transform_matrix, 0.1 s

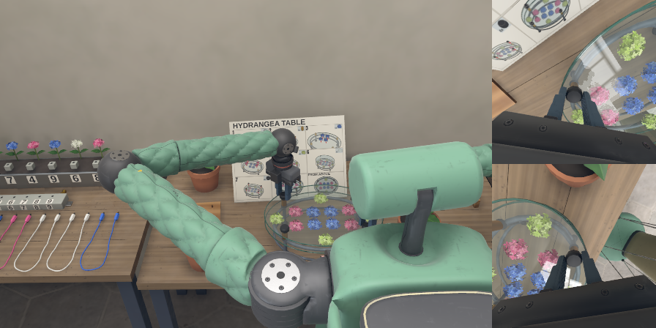R 500 -31 137, 0 0 -100, -86 -51 0, 29. L 666 212 138, 0 0 -100, -70 -71 0, 28. Camera -555 257 1168, 80 5 -59, 1 -100 -7
right matrix: 0.510 -0.860 -0.003 0.500 -0.860 -0.510 0.000 -0.031 -0.002 0.003 -1.000 0.137; gripper: 0.029
left matrix: 0.715 -0.699 -0.003 0.666 -0.699 -0.715 0.001 0.212 -0.003 0.001 -1.000 0.138; gripper: 0.028

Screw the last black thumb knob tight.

right matrix: 0.058 -0.998 -0.004 0.501 -0.998 -0.058 0.001 -0.033 -0.001 0.004 -1.000 0.138; gripper: 0.000
left matrix: 0.315 -0.949 0.001 0.667 -0.949 -0.315 -0.001 0.211 0.001 0.000 -1.000 0.138; gripper: 0.000
